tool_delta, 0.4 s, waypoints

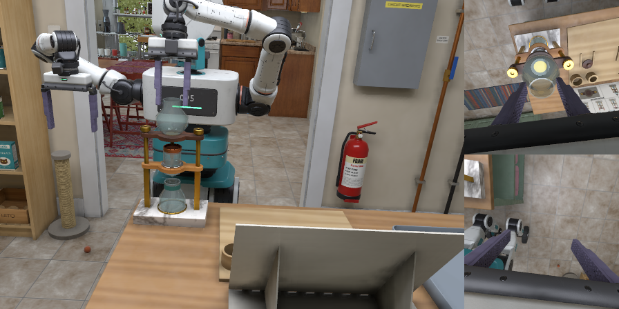R -485 376 1171, 0 100 0, -100 0 6, 128. L -152 248 1039, 0 97 -25, 100 -1 -1, 62. Base. Camera 608, 2 36 93, 100 -5 0

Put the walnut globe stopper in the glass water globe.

L500500490500500500509 B500500500
